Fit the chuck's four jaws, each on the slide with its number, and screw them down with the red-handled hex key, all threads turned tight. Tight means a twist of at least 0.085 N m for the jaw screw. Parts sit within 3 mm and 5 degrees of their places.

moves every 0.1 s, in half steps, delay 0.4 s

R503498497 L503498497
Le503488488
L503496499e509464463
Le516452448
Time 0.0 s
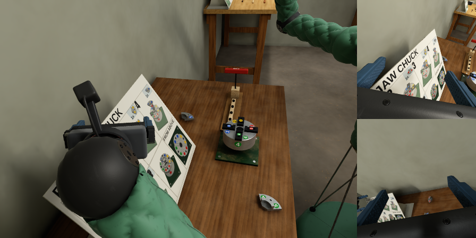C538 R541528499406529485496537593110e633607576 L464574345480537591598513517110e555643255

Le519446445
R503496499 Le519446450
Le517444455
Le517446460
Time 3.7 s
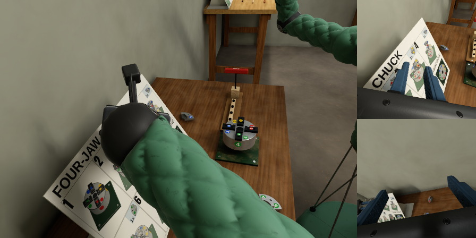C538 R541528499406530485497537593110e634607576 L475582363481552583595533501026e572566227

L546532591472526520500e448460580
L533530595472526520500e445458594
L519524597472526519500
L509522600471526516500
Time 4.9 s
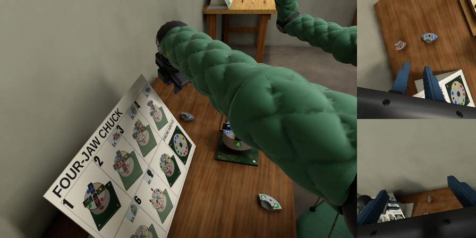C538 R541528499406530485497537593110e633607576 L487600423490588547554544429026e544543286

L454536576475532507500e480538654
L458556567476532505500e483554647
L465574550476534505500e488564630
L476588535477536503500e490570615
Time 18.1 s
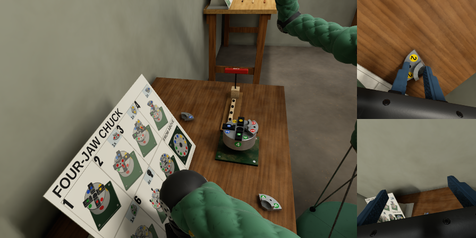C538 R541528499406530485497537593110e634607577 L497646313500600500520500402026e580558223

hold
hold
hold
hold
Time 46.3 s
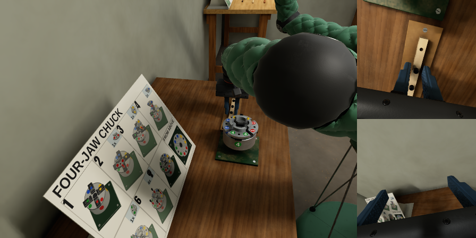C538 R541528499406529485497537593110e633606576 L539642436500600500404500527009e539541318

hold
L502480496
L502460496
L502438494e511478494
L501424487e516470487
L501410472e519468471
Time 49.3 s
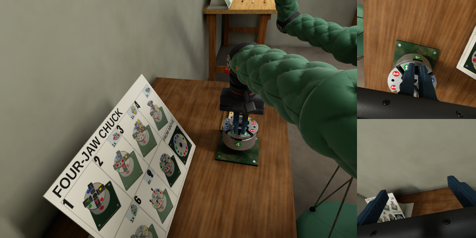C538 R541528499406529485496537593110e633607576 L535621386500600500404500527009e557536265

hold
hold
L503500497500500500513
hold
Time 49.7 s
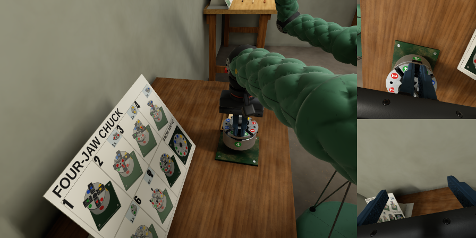C538 R541528499406529485497537593110e634607576 L535623386500600500404500527009e556537265

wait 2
L501488503500498500500e497492512
L502470510500496500500
L506464531500488500500
L508472562500478500500e480476567
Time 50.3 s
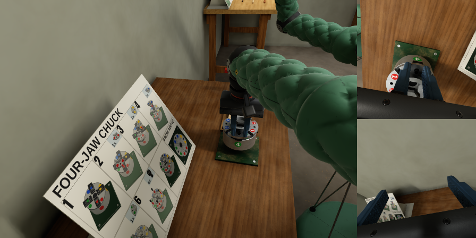C538 R541528499406530485497537593110e634607576 L536623386500600500404500527022e556537265

L511482587500472500500e474472596
L512488599499470502500e472474606
L513494601500468500500e473480608
L513494601502466501500e478482612
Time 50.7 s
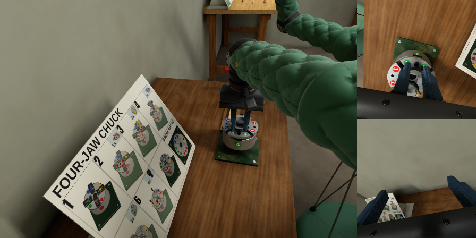C538 R541528499406529485497537593110e634607576 L536619389500600500403500523022e556534268

L512498599502468501500e482486612
L513504601502468501500e485490617
L512514599500468500500e483498615
L511526596500466500500e486506614
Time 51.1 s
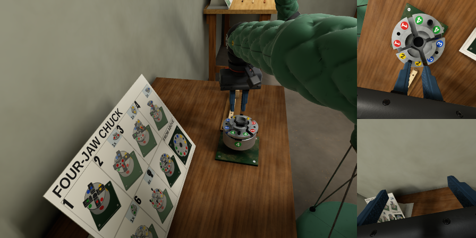C538 R541528499406530485497537593110e633607576 L538616412500600500400500498022e551526294

L510542583502468501500e486514603
L509556565502470501500e486524590
L505560539502476501500e487526566
L503554519502480501500
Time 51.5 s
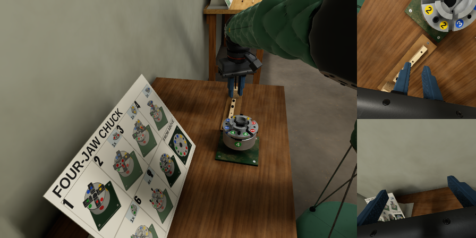C538 R541528499406530485497537593110e634606576 L540618432500600500403500476022e549523312

L502536505501488503500
L503514499
L503502497500498500500
hold
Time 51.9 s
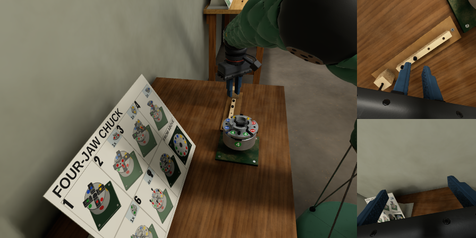C538 R541528499406530485497537593110e633606576 L541631447500600500411500454022e547526331

hold
L500516500
L500532500
L500534500
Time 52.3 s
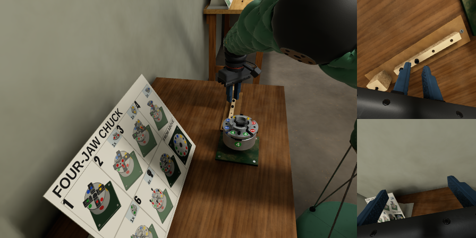C538 R541528499406529485497537593110e633606576 L541634447500600500413500451022e547526332

L503524499e489520515
L503512497e493514512
Le494510508
hold
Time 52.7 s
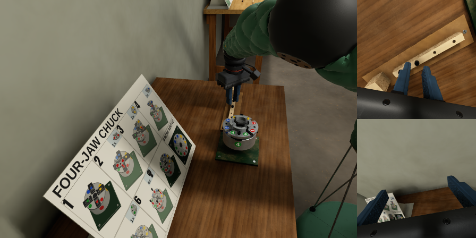C538 R541528499406530485497537593110e633606576 L541639447500600500413500451022e545530333

L501498498502500501478
hold
hold
L503496499
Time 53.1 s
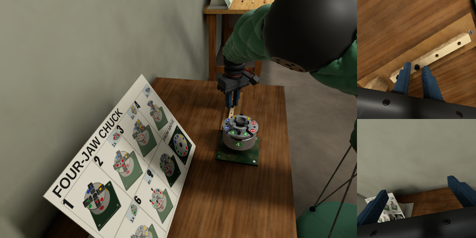C538 R541528499406529485497537593110e633606576 L541642447500600500413500451022e545530334

hold
hold
hold
L501478498
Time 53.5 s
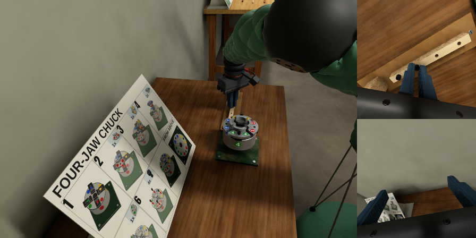C538 R541528499406529485497537593110e633606576 L541642448500600500413500451009e545530334

L496460494500496500500
L473450476500484500500e507486479
L448454454500472500500e507486464
L428458439500464500500e505490452
L426464429500462500500e504492450
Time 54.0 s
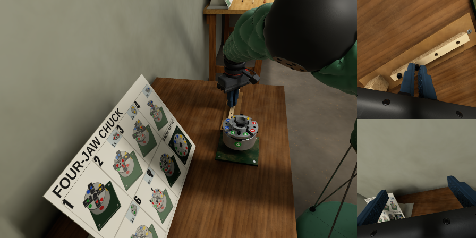C538 R541528499406530485497537593110e633606576 L541639448500600500413500450009e545530333

L437460419500460500500e510486441
L457456408500458500500e518478434
L485454402498460499500e528470429
L508452401498462499500e535464428
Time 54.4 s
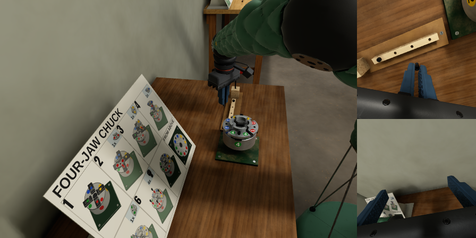C538 R541528499406529485496537593110e633606576 L529631438500600500426500433009e548525324

L521456405500462500500e541464429
L527464416500466500500e538470438
L525480432498472499500e528480455
L519494451498480499500
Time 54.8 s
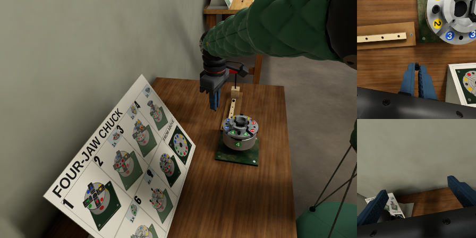C538 R541528499406529485496537593110e634606576 L522621416500600500452500412009e556516303

L509502473498488499500
hold
hold
hold
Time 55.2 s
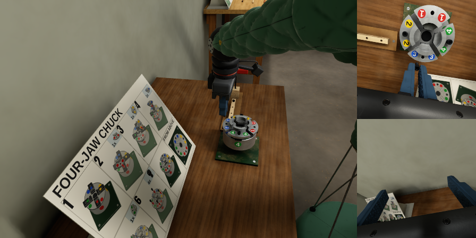C538 R541528499406529485496537593110e634606576 L527616402500600500470500405009e563510293

L505508498
L505518498
L505518498
L503512499
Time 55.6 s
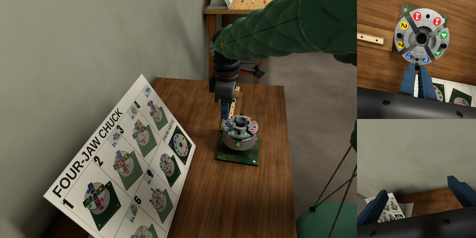C538 R541528499406530485496537593110e634607576 L527617400500600500473500404009e564510291

L503508499
L503508497
L502508496
L501506498
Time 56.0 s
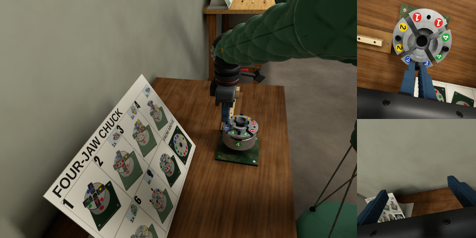C538 R541528499406530485497537593110e634606576 L527621400500600500473500404009e563511291

L501502498
Le495502511
hold
hold
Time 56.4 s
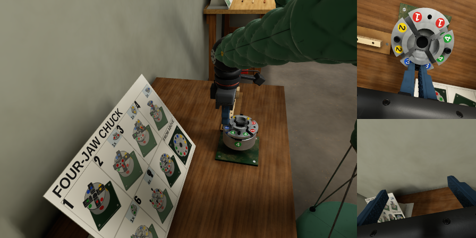C538 R541528499406530485497537593110e634606576 L528623400500600500473500404009e562512291

L503498499502500501513
hold
hold
hold
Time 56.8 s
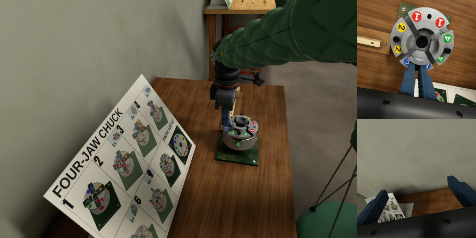C538 R541528499406529485497537593110e634607576 L528623400500600500473500404009e562511292

L503494499
L504480506500506500500
L508464521500514500500
L519466552500530500500e483506540
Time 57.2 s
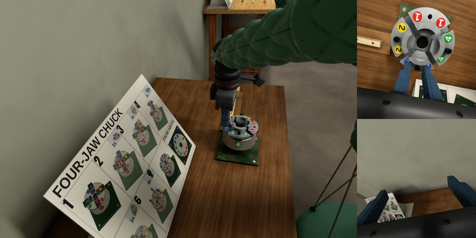C538 R541528499406530485497537593110e634607576 L528623400500600500473500404022e562511292

L530478582500546500500e469514567
L536488605500556500500e459524585
L535494606500556500500e460532587
L535498606502556501500e461536590
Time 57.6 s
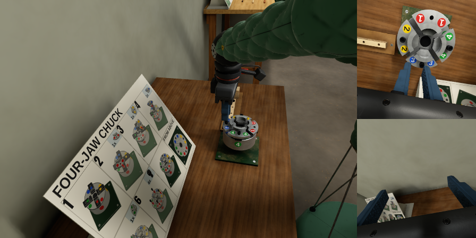C538 R541528499406530485497537593110e634606576 L528618404500600500466500406022e562511292

L538502605502556501500e462540593
L538512605502558501500e462544599
L535528600502558501500e464552600
L530548582502554501500e464560589
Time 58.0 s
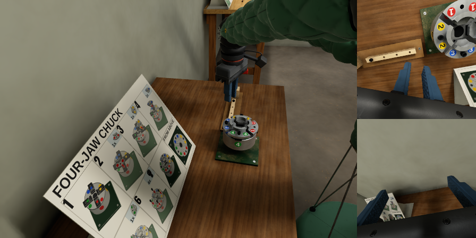C538 R541528499406530485497537593110e633606576 L536617428500600500428500430022e555515312

L523564564502550501500e464566574
L513564536502540501500e469562552
L507550514502528501500e476550531
L504528502502516501500
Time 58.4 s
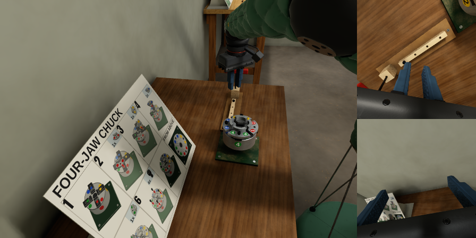C538 R541528499406530485497537593110e633606576 L543623450500600500406500466022e549524330

hold
L503498499
L503498499
hold
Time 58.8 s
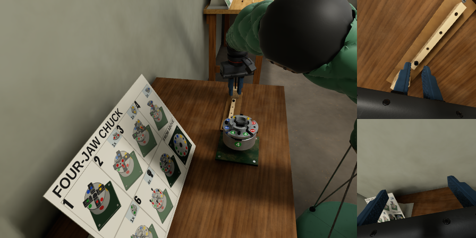C538 R541528499406530485497537593110e633606576 L545634455500600501401500488022e544533336

hold
hold
L500498496
hold
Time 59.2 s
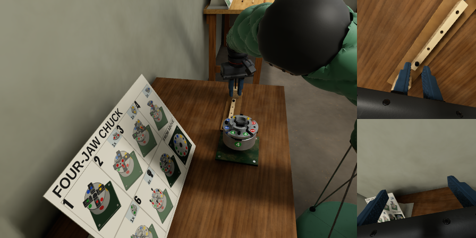C538 R541528499406530485497537593110e633606576 L545634455500600501401500488022e544533337

hold
hold
L503514499498500499500
L502532501
L502536501
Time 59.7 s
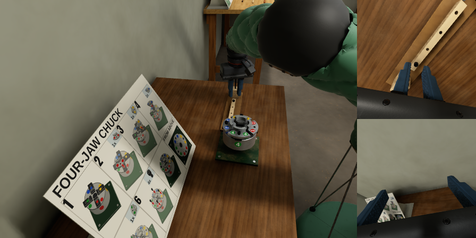C538 R541528499406529485497537593110e633606576 L544634455500600501401500488022e544533336

L501524498e494516519
L502510496e497508516
L503500497e497510512
Le495512507
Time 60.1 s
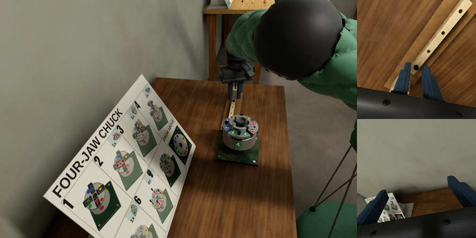C538 R541528499406530485497537593110e633606576 L544639455501600500401501488022e543535338

L501498498500500500478
hold
hold
hold
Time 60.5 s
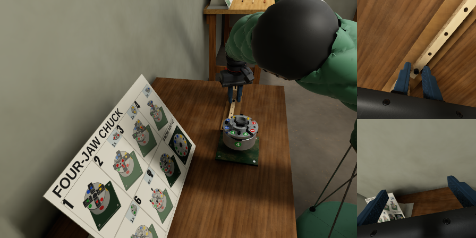C538 R541528499406529485497537593110e633606576 L545642455500600500401500488022e543536339

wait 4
L503496499
hold
hold
L503478497500498500500
L503456497500494500500
L504428491500480500500e515468489
L505410478500464500500e526450481
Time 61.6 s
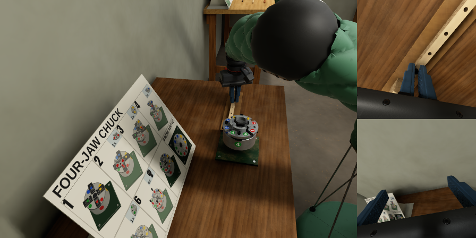C538 R541528499406530485497537593110e634606576 L544642455500600500401500488008e543536339

L506404457500454500500e532442461
L507410433500450500500e534440441
L509434413500452500500e533448427
L508452395500450500500e534452416
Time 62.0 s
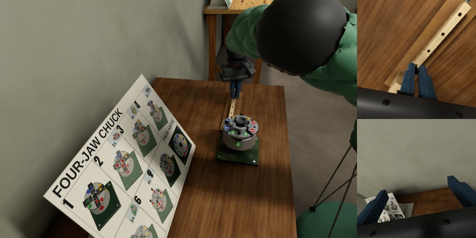C538 R541528499406530485497537593110e634606576 L545634455501600500402500481008e545531337

L509476388498450499500e532464416
L509486387498450499500e534468416
L512496385498448499500e536472415
L512498385500450500500e540476417
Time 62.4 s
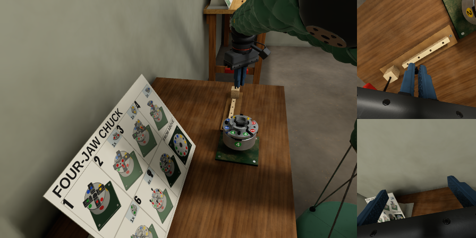C538 R541528499406529485496537593110e633606576 L546616442500600500414500449008e553517323

L510502389500452500500e540480421
L509506397500456500500e536486431
L508512421498464499500e524492454
L506516446498474499500
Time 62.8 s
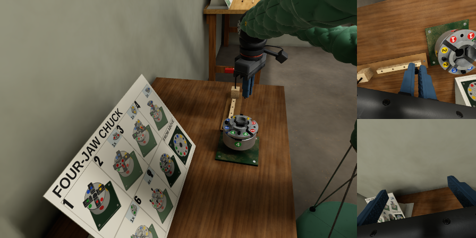C538 R541528499406529485496537593110e634606576 L548613415500600500443500418008e565506298

L503510473498486499500
L502502490
hold
hold
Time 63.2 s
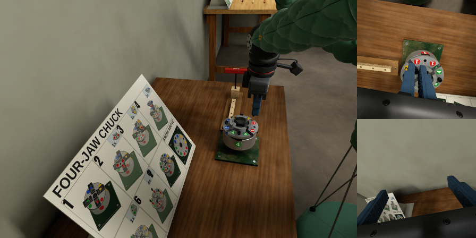C538 R541528499406529485496537593110e634607577 L550615396500600500469500405008e572503285

L503508497
L502520494
L502520496
L503512499
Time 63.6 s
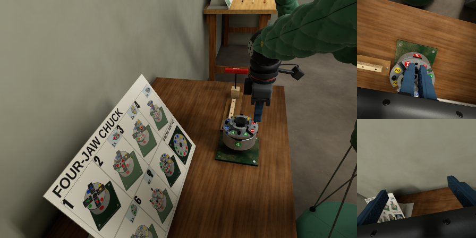C538 R541528499406530485497537593110e634606576 L550616394501600499473500404008e573503284

L503510499
L503510499
L503508499
L501506498
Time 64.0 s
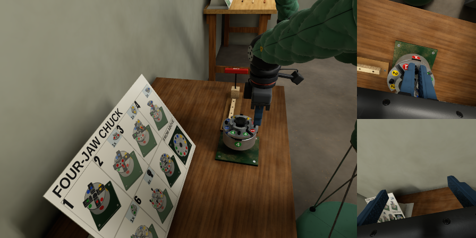C538 R541528499406530485497537593110e634606576 L550620394501600499473500404008e571505285

hold
hold
L503498499500500500514
hold
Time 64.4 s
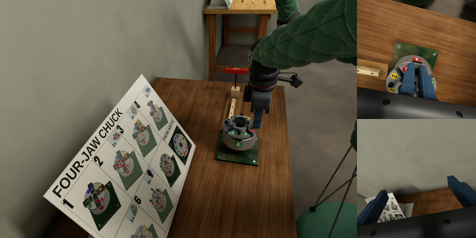C538 R541528499406530485497537593110e634606576 L550623394501600500473500404008e570505286

hold
hold
L501488503502500501518e499496513
L502470512e502492516
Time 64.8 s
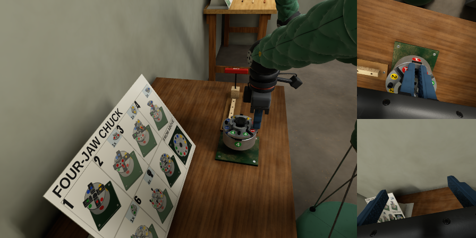C538 R541528499406530485497537593110e634606576 L550623394501600499473500404022e570506286

L501462538e495492537
L500466572498500499500
L499472598
L499478608e473502604
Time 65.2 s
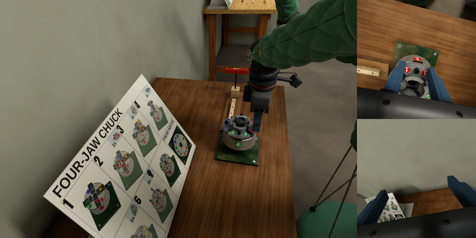C538 R541528499406529485497537593110e634606577 L550620395500600500473500404040e571504287

L498480610e478504608
L501480609e478508608
L502480612e478514608
L500480611500500500500e480516609
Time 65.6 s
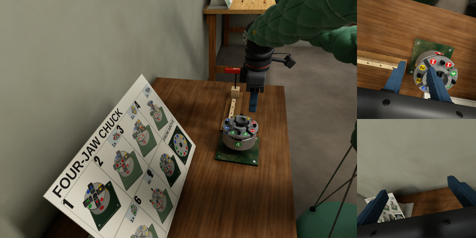C538 R541528499406530485497537593110e634606577 L549614414501600499473499404040e568502303

L498482610e482522608
L498484610501500498500e487524607
L500486607e490528605
L500486602e492530601
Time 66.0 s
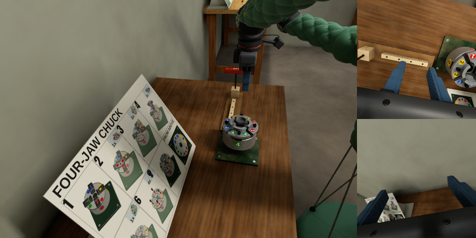C538 R541528499406530485497537593110e634606576 L549611438501600498473499404040e565503325

L501494585e493532588
L500506565e493530573
L500510535
L501502513
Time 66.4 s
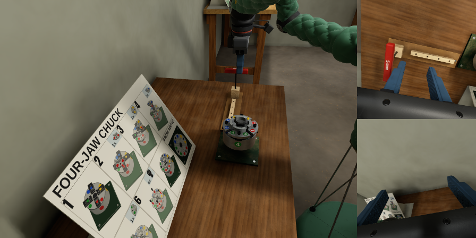C538 R541528499406530485497537593110e634606576 L548608462502600498473499404040e564507345

hold
L502496496500500500500
hold
L503498499
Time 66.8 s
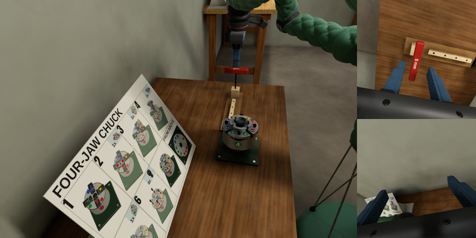C538 R541528499406529485497537593110e633606576 L548610471502600498473499404040e564509354

L503508499
L503526499
L503548499500498500500
L503566497e483532530
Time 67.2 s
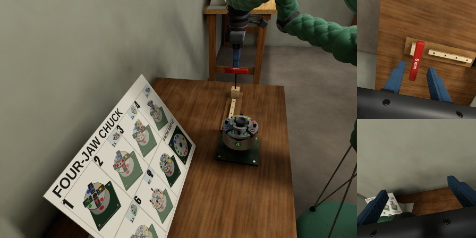C538 R541528499406530485497537593110e634606576 L548609472502600498473499404040e563510354

L503572497e484532532
L503566497
L503552497
L502536494
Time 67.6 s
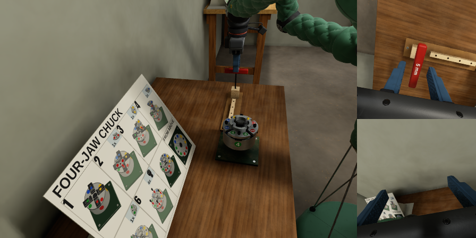C538 R541528499406529485497537593110e634606576 L548617472503600498474499404040e562512356

L502518496
hold
L503498499
L503496499500500500460
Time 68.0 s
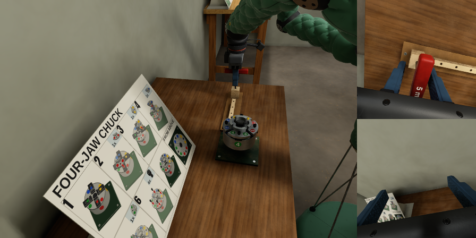C538 R541528499406530485497537593110e634606576 L548631471503600498474499404040e559518360

hold
hold
hold
hold
hold
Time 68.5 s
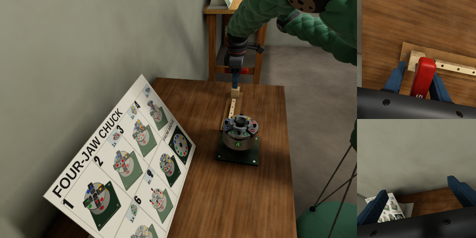C538 R541528499406529485497537593110e634606576 L548633471503600498474499404040e558518360

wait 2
L503474497e504498506
L502448496
L501432487501492503500
L500430474499482502500e518470479
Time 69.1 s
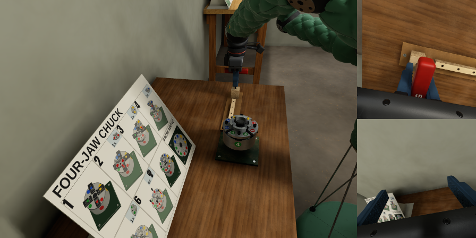C538 R541528499406529485497537593110e634606576 L548633471503600498474499404015e558518360

L501442442497464501500e527456463
L501456411497446501500e535446448
L503468392499434502500e539442434
L502470388499432502500e527456422
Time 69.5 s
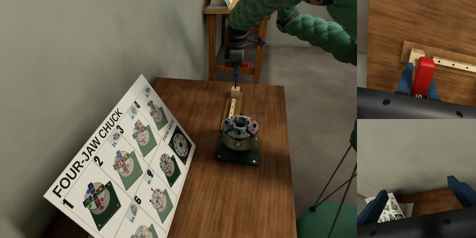C538 R541528499406529485496537593110e634606576 L548623470502600499477500403015e562512355

L501472387499430502500e517468414
L501474385500430500500e513478408
L501474385500430500500e518480408
L503474386499430502500e519486406
